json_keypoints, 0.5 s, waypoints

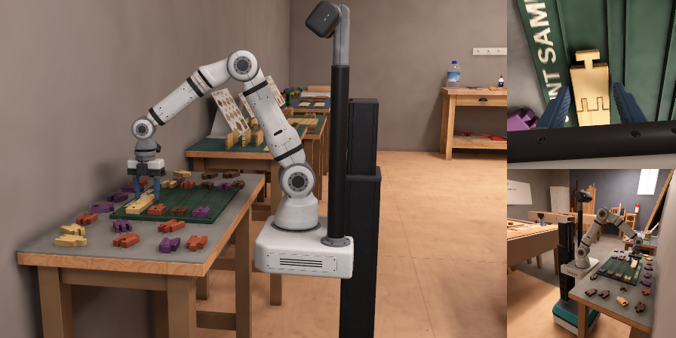R 539 96 40, 0 0 -100, -100 -1 0, 54. Base. Camera -129 1768 505, 18 -96 -21, -98 -18 0
{"arm": {"points": [539.5, 96.7, 160.2, 576.3, 96.9, 40.1, 502.2, 95.8, 40.2]}, "base": [0.0, 0.0, 0.000]}

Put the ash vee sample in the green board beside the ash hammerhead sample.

{"arm": {"points": [545.8, 15.3, 193.0, 582.2, 22.4, 73.1, 509.5, 7.9, 73.0]}}
